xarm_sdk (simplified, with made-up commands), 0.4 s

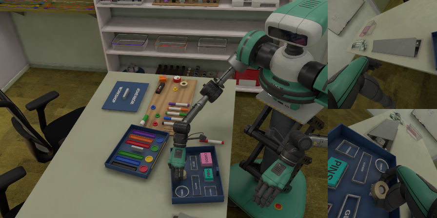R 617 -105 25, 0 0 -100, 79 61 0, 43, tips 15 17 124, 24 74 125, 6 75 125, -10 43 56, -22 42 51. L 552 294 246, 1 0 -100, -100 0 -1, 96, tips 15 12 123, 21 -106 124, 4 -106 125, -13 -107 122, -28 -104 102. Base. Camera 1216 642 1196, -45 -63 -63, -78 62 -6
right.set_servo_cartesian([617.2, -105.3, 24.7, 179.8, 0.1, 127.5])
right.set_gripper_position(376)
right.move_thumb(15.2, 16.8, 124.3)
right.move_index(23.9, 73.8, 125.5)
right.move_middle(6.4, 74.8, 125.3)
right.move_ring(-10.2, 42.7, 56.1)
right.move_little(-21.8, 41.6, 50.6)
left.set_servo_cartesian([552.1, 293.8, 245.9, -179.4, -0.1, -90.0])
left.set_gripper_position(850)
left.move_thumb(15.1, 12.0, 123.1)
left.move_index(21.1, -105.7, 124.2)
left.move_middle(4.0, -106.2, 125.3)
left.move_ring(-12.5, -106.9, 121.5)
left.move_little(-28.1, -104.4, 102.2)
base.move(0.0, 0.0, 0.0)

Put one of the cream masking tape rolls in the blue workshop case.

right.set_servo_cartesian([617.1, -105.7, 25.8, 179.8, 0.2, 127.5])
right.set_gripper_position(433)
right.move_thumb(15.2, 13.6, 124.3)
right.move_index(24.0, 77.8, 125.4)
right.move_middle(6.4, 79.0, 125.4)
right.move_ring(-10.5, 42.4, 55.7)
right.move_little(-21.4, 41.6, 50.5)
left.set_servo_cartesian([552.0, 293.8, 246.0, -179.4, -0.1, -90.0])
base.move(0.1, 0.0, 0.0)
